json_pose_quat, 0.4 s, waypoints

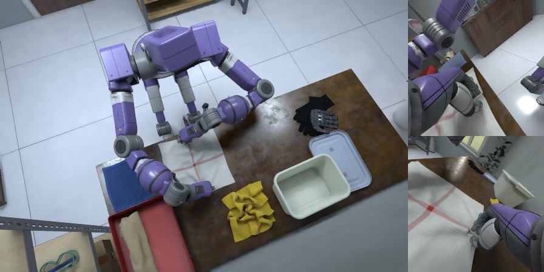R 635 -14 14, 1 3 -100, 5 100 3, 12, tips 16 37 122, 23 63 124, 6 63 124, -10 41 58. L 382 -1 14, 0 -2 -100, 3 100 -2, 15, tips 16 -35 122, 23 -65 124, 6 -65 123, -10 -40 63. Base. Camera 817 -68 1200, -33 11 -94, 33 95 0
{"right": {"position": [0.635, -0.014, 0.014], "rotation": [0.002, 0.026, 1.000, 0.016], "gripper": 0.012, "thumb": [0.016, 0.037, 0.122], "index": [0.023, 0.063, 0.124], "middle": [0.006, 0.063, 0.124], "ring": [-0.010, 0.041, 0.058]}, "left": {"position": [0.382, -0.001, 0.014], "rotation": [0.000, 0.016, 1.000, -0.012], "gripper": 0.015, "thumb": [0.016, -0.035, 0.122], "index": [0.023, -0.065, 0.124], "middle": [0.006, -0.065, 0.123], "ring": [-0.010, -0.040, 0.063]}, "base": [0.000, 0.000, 0.000]}

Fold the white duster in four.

{"right": {"position": [0.635, -0.015, 0.009], "rotation": [0.002, 0.026, 1.000, 0.014], "gripper": 0.014, "thumb": [0.015, 0.033, 0.123], "index": [0.023, 0.062, 0.124], "middle": [0.006, 0.062, 0.124], "ring": [-0.010, 0.042, 0.058]}, "left": {"position": [0.382, -0.001, 0.010], "rotation": [0.000, 0.015, 1.000, -0.014], "gripper": 0.004, "thumb": [0.016, -0.041, 0.121], "index": [0.023, -0.059, 0.124], "middle": [0.006, -0.060, 0.123], "ring": [-0.010, -0.041, 0.058]}}
